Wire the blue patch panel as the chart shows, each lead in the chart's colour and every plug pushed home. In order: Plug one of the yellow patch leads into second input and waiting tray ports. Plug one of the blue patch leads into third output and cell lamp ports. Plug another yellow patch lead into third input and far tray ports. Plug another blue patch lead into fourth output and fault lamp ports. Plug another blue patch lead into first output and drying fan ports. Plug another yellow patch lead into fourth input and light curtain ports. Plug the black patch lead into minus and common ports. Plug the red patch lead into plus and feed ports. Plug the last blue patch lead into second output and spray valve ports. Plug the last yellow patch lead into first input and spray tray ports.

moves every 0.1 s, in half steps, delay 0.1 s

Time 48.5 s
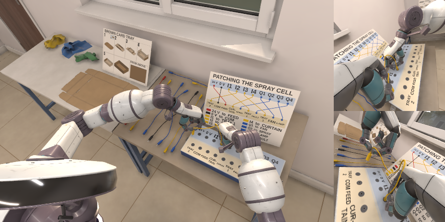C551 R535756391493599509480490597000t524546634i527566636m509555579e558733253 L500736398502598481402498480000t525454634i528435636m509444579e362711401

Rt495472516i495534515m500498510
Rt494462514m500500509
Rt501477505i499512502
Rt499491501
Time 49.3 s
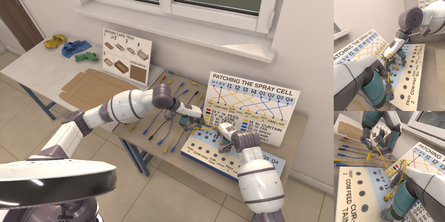C551 R534756391493599509480490597050t521509653i522605655m509554593e558733253 L500736398502598481402498480000t525454634i528435636m509444579e362711401

R500500500t501499500
R500496500
R500494500
R502490501t500501500 L498498496
R503484500t499502500 L494492488
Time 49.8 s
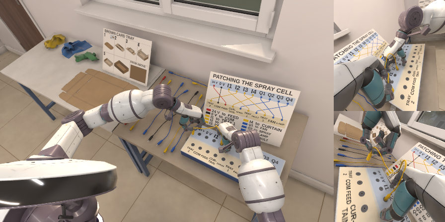C551 R534756391493599509480490597051t522509653i521605655m509554593e558733253 L500736398502598481402498480000t525454634i528435636m509444579e362711401

R507476500 L491492481
R513466502 L491498479
R513462499499500502500 L491510481
R509460491 L494526488
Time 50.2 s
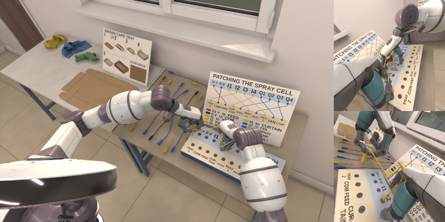C551 R536750392493599509480490597049t521510653i522605655m509554593e560730254 L499735394502598481402499480000t525454634i528435636m509444579e360711401

R493464475496500502500 L496538492
R477466461492500504500 L498542496
R462472447491500506500 L500536500
R449478438489498505500 L500528500e495504496
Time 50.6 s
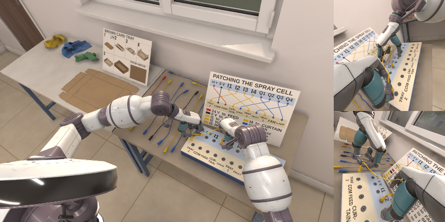C551 R535743386491599506480492598049t521510653i522605655m509554593e562728252 L498742393502598481402498480000t525454634i528435636m509444579e359714399

R446484436489498505500 L500520500
R451486442491500506500 L500514500
R462488457492500504500
R474492471
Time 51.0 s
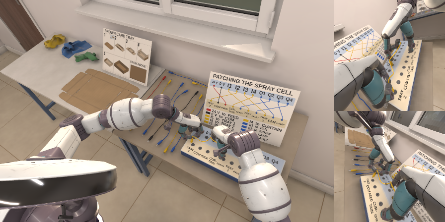C551 R524739373488599500480498598049t521510653i521605655m509554593e563727246 L498747392502598481402498480000t525454634i528435636m509444579e358715398

R486496482496498502500
hold
R498500499
hold
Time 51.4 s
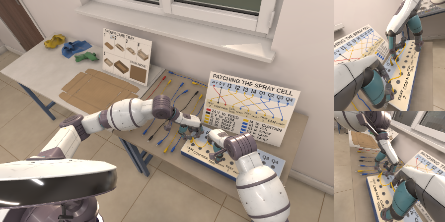C551 R520737369487599497479500598049t521510653i522605655m509554593e564727244 L498747392502598481402498480000t525454634i528435636m509444579e358715398

Rm499500500
hold
hold
L507506500
L511512498
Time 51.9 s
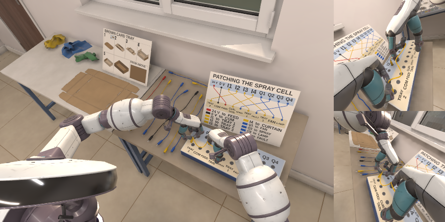C551 R520737369486599497479500598049t521510653i522605655m508555593e564727244 L499747393502598481402499480000t525454634i528435636m509444579e359715398

Rm501500500 L510514497
L504514498
L500514500
L497514500501500496500
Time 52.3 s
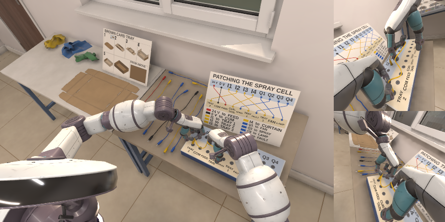C551 R520738369486599497479500598049t521510653i522605655m509555593e564727245 L500750392502598481402498480000t525454634i528435636m509444579e360717397

L492514501499500487500
L486518502497500480500
Rm500499499 L486520502496500485500
L493516500499500492500t500495498
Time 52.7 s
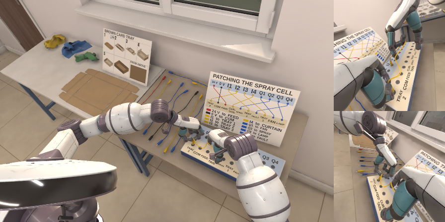C551 R520738369486599497479500598049t521510653i522605655m509554593e564727244 L498752392513597479402508480000t525454633i528435635m509444579e353719394

hold
hold
hold
hold
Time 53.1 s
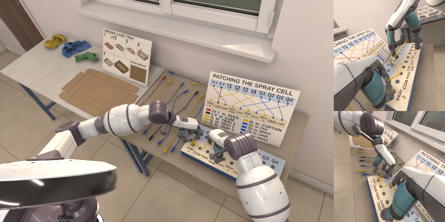C551 R520738369486599497479500598049t521510653i522605655m509554593e564727244 L499752392514597480403510480000t525454633i528435635m509444579e352720394

Rm499500500 L498512499510498503500
L498516496519498504500
L499522494522498506500
L501528496521498505500
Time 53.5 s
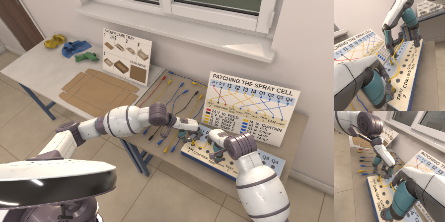C551 R520737369486599497479500598049t521510653i522605655m508554593e564727245 L498753392513599489403510480000t525454633i528435635m509444579e352720393

Rm500501500 L500536497514498505500
Rm501501500 L498538499
L497540500
L498536503
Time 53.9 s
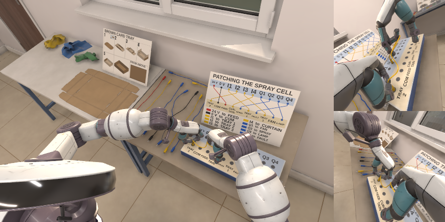C551 R519737368486599497479500598049t521510653i522605655m508555593e564727244 L498754392512599497403511479000t525454631i528435633m509444579e353721393

L499528502
Rm500499500 L499520502
L498518499
hold
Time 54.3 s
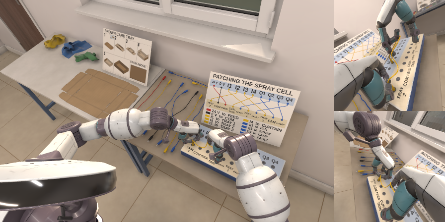C551 R520738369486599497479500598049t521510653i522605655m509555593e564727244 L498754393511599497403510479000t525455632i528436633m509444579e353721393

hold
hold
Rm500500499
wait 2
R502492504 Lt499496500i500503500m500501501
R502480504 L500518500t499501501i499496501m500501506
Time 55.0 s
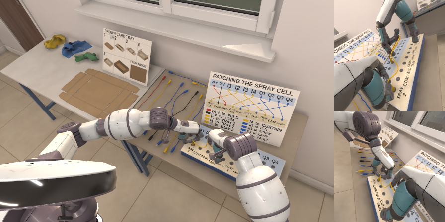C551 R520737369486599497479500598049t521510653i522605655m509554593e564727245 L498754393511599497403510479000t525454632i528436634m509444579e353721393

R504462505 L500514500t499507501i498487501m500500507
R504448505 L500510500t499509502i498485502m500501506
R505432506 L500502500t500509501i498485503m500503506
R505426506 L500490500t500504500i499494501m500500507
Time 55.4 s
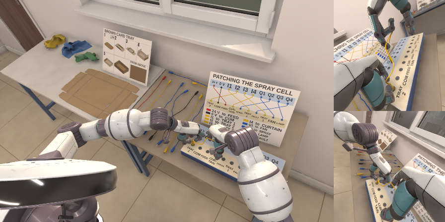C551 R520728369486599497479500598049t521511653i522605655m509554593e565724248 L498756392510599497403509479007t524461633i526423635m509445586e353721393

R502428507 L499482502t500501500i500499500m500499506
R502440507 L498478506
R502458504 L496470512
R503474502 L495460516
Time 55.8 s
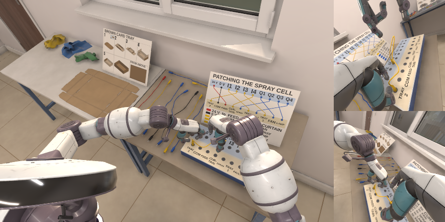C551 R521713371487599497479500598049t521511653i522605655m509554592e569718256 L498750394511599497403510479011t524464633i526420635m509445593e353719394

R502488501 L492448521e496468519
L487436525e492460521
L481424523e489460522
L477416518e487460521
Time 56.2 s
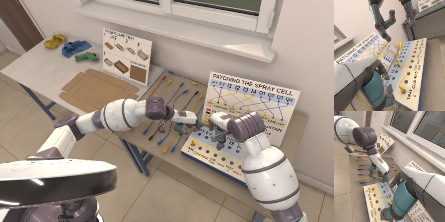C551 R521711371486599497479500598049t521511653i522605655m509554592e569717257 L496739398511599497403510479011t524464633i526420635m509445593e353714397

L475420517500502500500e489458519
L479428519502504501500
L487458525503510502500
L497488535503514502500
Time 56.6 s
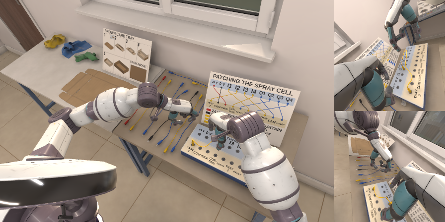C551 R521711371486599497479500598049t521511653i522605655m509554592e569717257 L491722403510599498402510483011t524464633i526420635m509445593e350704402

L505524544505520504500
L512548551508524503500
L516560553509524504500
L517564552509524504500
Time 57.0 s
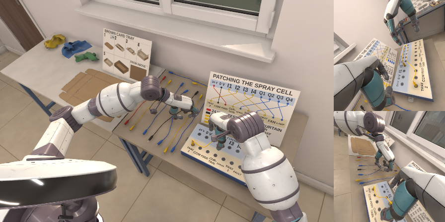C551 R521711371486599497479500598049t521511653i522605655m509554592e569717257 L492729412508600501400508497011t524464633i526420635m509445593e351704402

L517564552510526503500
L517564552510526503500
L517564552509526504500
L515562551509526504500
